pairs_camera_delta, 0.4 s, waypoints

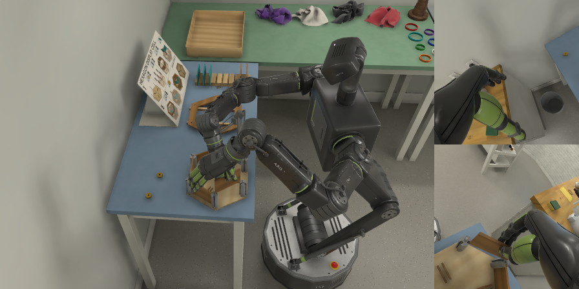R 39 113 1477, 8 65 76, 42 67 -62, 2, tips 14 38 125, 24 54 126, 6 55 125, -10 43 56, -21 41 52. L -9 103 1143, 4 67 74, 99 -10 3, 96, tips 15 12 123, 21 -106 124, 4 -106 125, -13 -107 122, -28 -104 102. Base. Camera 2207, -3 -67 -75

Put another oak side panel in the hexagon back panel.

R: position x=+2 y=+5 z=+5 rotation rx=+1.7 ry=+3.5 rz=+1.6 grip=-2 thumb thumb_x=+1 thumb_y=+9 thumb_z=-2 index index_x=-1 index_y=-5 index_z=-2 middle middle_x=-1 middle_y=-4 middle_z=-1 ring ring_x=+0 ring_y=+0 ring_z=-1 little little_x=+1 little_y=+0 little_z=+0 | L: position x=+0 y=+0 z=+0 rotation rx=+0.0 ry=-0.6 rz=+0.4 | base forward=+1 left=+0 turn_left=+0.0
